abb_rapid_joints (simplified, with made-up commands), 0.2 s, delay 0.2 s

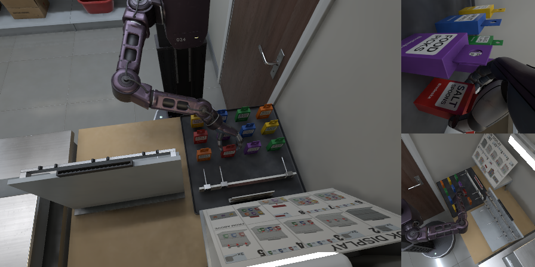R joints 81 22 -104 97 32 -35 5, 556 79 953, 67 -2 -74, 3 100 0, 48, tips 13 9 105, 17 70 105, 3 70 105, -10 64 102, -23 66 92. Torso joints 713. Base. Camera 881 -136 1768, -44 13 -89, 21 98 4
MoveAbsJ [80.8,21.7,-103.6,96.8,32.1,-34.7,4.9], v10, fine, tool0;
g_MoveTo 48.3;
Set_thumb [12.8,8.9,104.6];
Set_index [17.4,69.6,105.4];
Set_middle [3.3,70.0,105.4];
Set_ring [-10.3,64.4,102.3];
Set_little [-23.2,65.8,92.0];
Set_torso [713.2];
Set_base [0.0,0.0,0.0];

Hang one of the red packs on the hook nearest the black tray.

MoveAbsJ [83.8,22.3,-103.5,98.6,35.3,-35.7,4.3], v60, fine, tool0;
g_MoveTo 33.3;
Set_thumb [13.6,30.1,101.6];
Set_index [17.0,56.0,103.7];
Set_middle [3.5,62.9,104.4];
Set_ring [-10.3,64.0,102.3];
Set_little [-23.2,65.0,92.0];
